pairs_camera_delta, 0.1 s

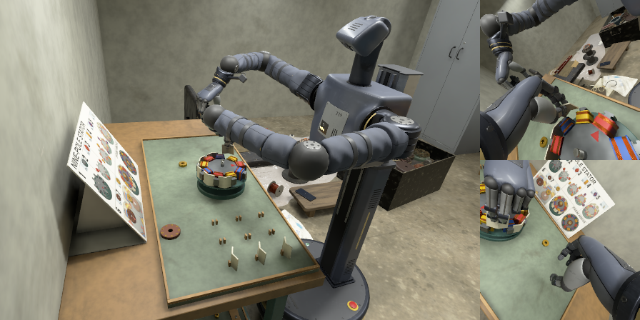R -124 -165 1211, -9 87 48, -73 27 -63, 20, tips 15 22 124, 15 72 126, 6 44 74, -10 40 66, -21 39 59. L -42 -56 1097, -3 71 71, -20 69 -70, 0, tips 15 -40 124, 24 -52 125, 6 -51 125, -10 -42 56, -22 -41 51. Base. Camera 628, 9 -87 -48

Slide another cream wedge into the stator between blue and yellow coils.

R: position x=+0 y=+0 z=+0 grip=-1 thumb thumb_x=+0 thumb_y=+0 thumb_z=+0 index index_x=+0 index_y=+0 index_z=+0 middle middle_x=+0 middle_y=+0 middle_z=+0 ring ring_x=+0 ring_y=+0 ring_z=+0 little little_x=+1 little_y=+0 little_z=+0 | L: position x=-1 y=+4 z=+1 rotation rx=-0.3 ry=+1.4 rz=+3.6 grip=+1 thumb thumb_x=+1 thumb_y=-11 thumb_z=-4 index index_x=-2 index_y=+6 index_z=-3 middle middle_x=-1 middle_y=+7 middle_z=-3 ring ring_x=+0 ring_y=+0 ring_z=+0 little little_x=+0 little_y=+0 little_z=+0 | base forward=+0 left=+0 turn_left=+0.0
